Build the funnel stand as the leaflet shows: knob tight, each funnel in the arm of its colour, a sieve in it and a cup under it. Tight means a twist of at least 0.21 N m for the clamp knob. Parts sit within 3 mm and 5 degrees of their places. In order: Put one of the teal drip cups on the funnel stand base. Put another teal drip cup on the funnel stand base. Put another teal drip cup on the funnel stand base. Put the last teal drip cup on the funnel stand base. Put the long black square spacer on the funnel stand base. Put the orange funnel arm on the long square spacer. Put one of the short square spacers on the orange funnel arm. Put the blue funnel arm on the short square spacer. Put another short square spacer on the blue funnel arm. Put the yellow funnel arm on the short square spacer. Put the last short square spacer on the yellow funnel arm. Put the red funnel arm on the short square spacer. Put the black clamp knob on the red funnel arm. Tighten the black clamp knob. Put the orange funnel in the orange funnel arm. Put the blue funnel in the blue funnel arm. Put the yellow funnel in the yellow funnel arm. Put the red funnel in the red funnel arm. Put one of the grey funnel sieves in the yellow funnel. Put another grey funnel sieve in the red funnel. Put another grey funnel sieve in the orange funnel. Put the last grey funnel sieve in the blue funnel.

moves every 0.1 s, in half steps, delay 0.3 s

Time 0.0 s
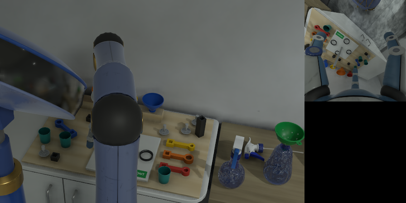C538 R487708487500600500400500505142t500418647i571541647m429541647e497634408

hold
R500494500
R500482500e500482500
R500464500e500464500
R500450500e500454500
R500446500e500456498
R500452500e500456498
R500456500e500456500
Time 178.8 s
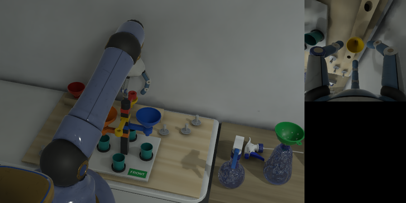C538 R498755589500600499538501592066t500459647i535520647m465520647e494663514

hold
R502512498
R502524498
R502528498
R502524498
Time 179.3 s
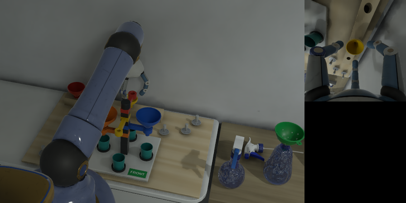C538 R498755589500600500538500592066t500459647i535520647m465520647e495663514

R502514498
hold
hold
hold
Rt500506500i495497500m505497500
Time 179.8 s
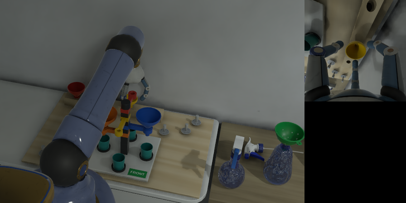C538 R498760589500600500538500592066t500459647i535520647m465520647e495665514

Rt500512500i490494500m510494500
Rt500512500i489494500m511494500
Rt500504499i495497499m505497499
Rt500506497i491495496m509495496
Rt500511496i486492494m514492494
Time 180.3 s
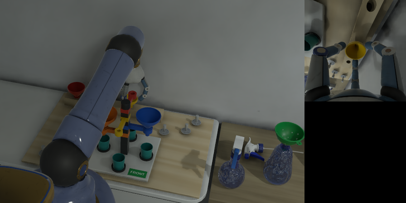C538 R498760589500600500538500592051t500467647i529517647m471517647e495665514

R500490500t500511496
R500472500
R498452498
R492440498
R480432489
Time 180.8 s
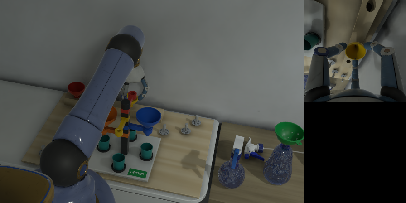C538 R498759589500600500538500592049t500468646i529516646m472516646e495665514

R467426475
R460418454
R458414434
R465416417
R474422403e491412412
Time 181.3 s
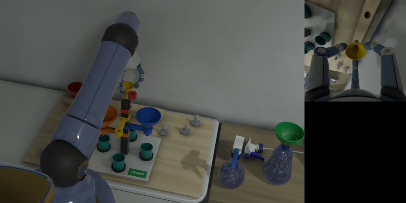C538 R492740584500600501538499592049t500468646i529516646m472516646e492650507

R482430395
R490436390
R496444386
R503452382
R509462380
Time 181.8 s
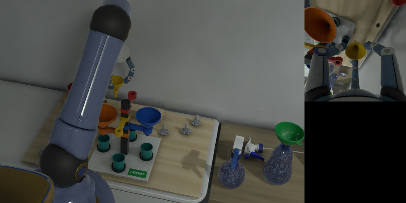C538 R485721559501600501538499592049t500468646i529516646m472516646e487627484

R515470378
R521482383
R526498393
R527510417
R524518445
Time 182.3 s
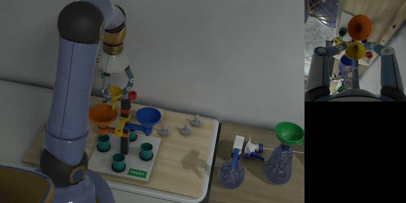C538 R487712529500600501538499592049t500468646i529516646m472516646e472614456

R517516471
R508508488
hold
hold
hold
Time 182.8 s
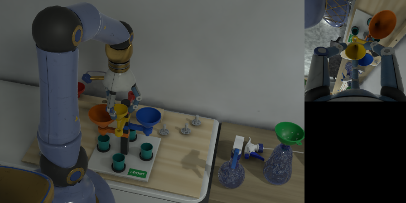C538 R492715516500600500538500592049t500468646i529516646m472516646e466613449

R498510502
R496524504500500498500
R498536502
R498542500
R500538500
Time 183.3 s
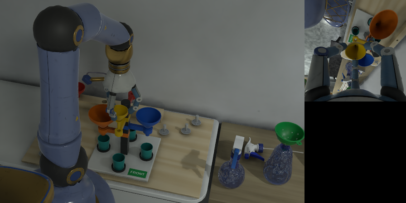C538 R492718516501600500538500592049t500468646i529516646m472516646e467613451

R500528500
R500514500
hold
hold
R500500500t500507498i490494497m510493497
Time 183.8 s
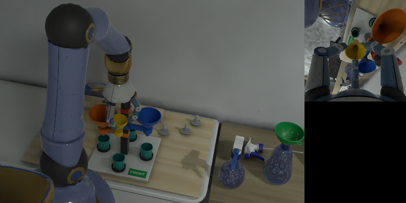C538 R492726516501600500538500592049t500468646i529516646m472516646e471614454

R500502500t500503499i496498499m503498499
R500500500t500499500i501500500m500501500
R500498500t500499500i501501500m499501500
Rt500498500i501501500m499501500
R500494500t500498500i502501500m498501500
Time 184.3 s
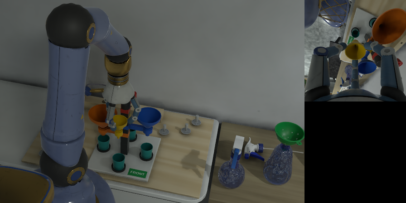C538 R491726516501600500538500592051t500467646i529517646m471517646e471614454

R500480504t500495500i504502500m496502500
R501464514m496502500
R504454542500506500500
R507450572500514500500i501501500
R512464603500528500500t500499500
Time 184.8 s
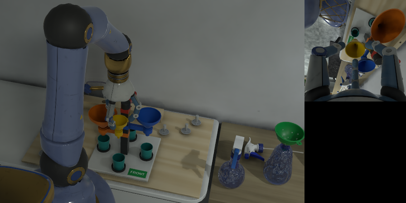C538 R492722517501600500538499592060t500462646i533519647m467519647e470614453

R517486619500538502500
R520510617502538502500
R518528603502532500500e557544584
R513532573502522498500
R510530544502512500500
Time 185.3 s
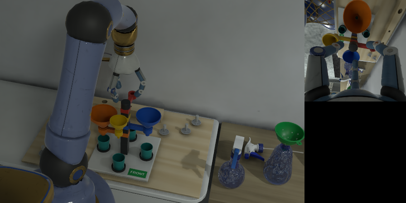C538 R495715542500600499559501581063t500460646i534520647m466520647e483619469

R505518520
hold
hold
hold
R498512502502500498500
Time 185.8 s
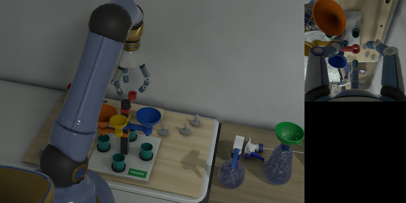C538 R498721553500600500568500574063t500460646i534520647m466520647e489625479

R498522502
R498528500
R500528500
R498520500
R494510502
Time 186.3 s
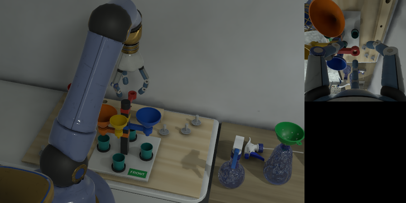C538 R497725553501600501568499574063t500460646i534520647m466520647e489626480

R490504502
R486500501
R484500501
R484500503
R488500502
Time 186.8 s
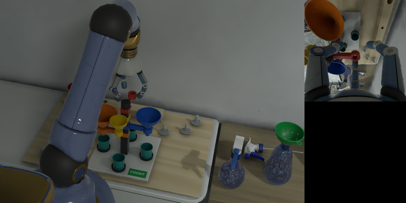C538 R496728554501600501568499574064t500460646i534520647m465520647e489627482

hold
R502500498m506496499
R508498498
R512492498m507495499
R512486498
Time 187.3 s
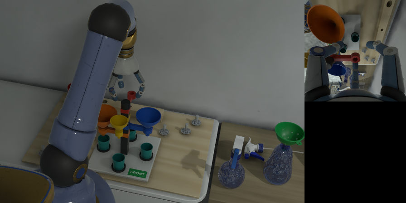C538 R494728554501600501568499574067t500460646i534520647m462523647e489627482

R508488498m505497499
Rm503498500
R500498500m499501500
Rm497502501
R500496500t500498500i502501500m495503500
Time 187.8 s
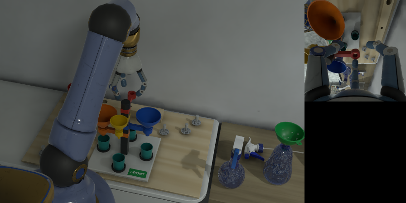C538 R496726553501600501568499574061t500460646i534520647m468518646e489626481

R500484502t500493500i507504500m492505500
R494470506
R475472521
R450484544m498501500
R427502567
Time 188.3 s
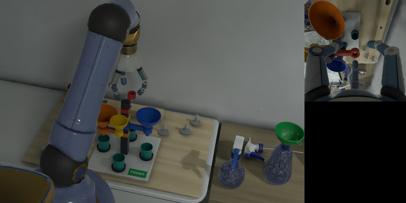C538 R496722554501600501568499574074t500455646i539522647m461523646e488625480

R413516581
R407530586
R407538586e475562581
R407546584
R409554583502500502500
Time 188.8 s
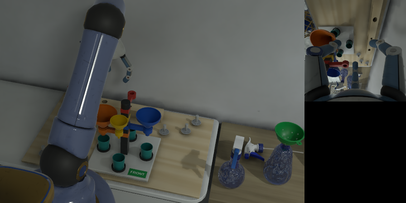C538 R478723571501600500568500574078t500453646i541524647m459524646e483634495

R413564579
R419572575
R429578565
R444578552
R465566533
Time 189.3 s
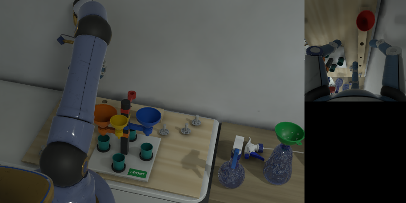C538 R455738592500600499568501574078t500453646i541524647m459524646e472656516

R481550517
R494528508
hold
hold
hold
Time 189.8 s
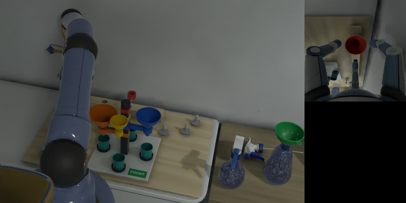C538 R446753600500600500568500574078t500453646i541524647m459524646e465672523

hold
R502512500
R502526498
R502530498
R500526498
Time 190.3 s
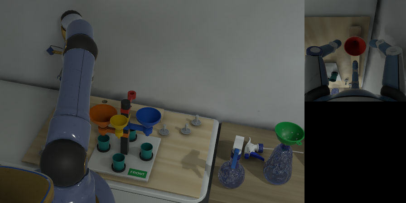C538 R447754600500600500568500574078t500453646i541524647m459524646e465672523

R500516498
hold
hold
hold
Rt500506500i495497500m505497500
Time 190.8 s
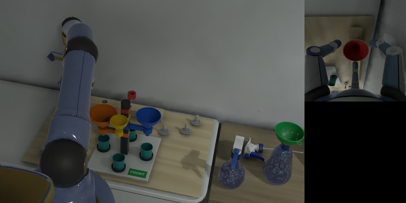C538 R447759600500600500568500574078t500453646i541524647m459524646e465674524

Rt500511500i490494500m510494500
Rt500512500i490494500m510494500
Rt500502500i497498500m503498500
Rt500505499i492496498m507496498
Rt500509497i487492496m513493496
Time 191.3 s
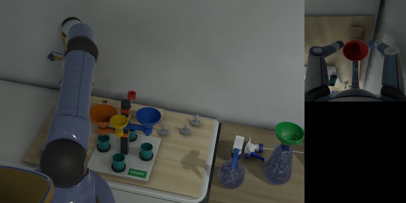C538 R447759600500600500568500574064t500461647i536520647m465520647e465674524

R500488500t500511497i486492496m514492496
R500468500
R504452496
R508448488
R523450471m513493497
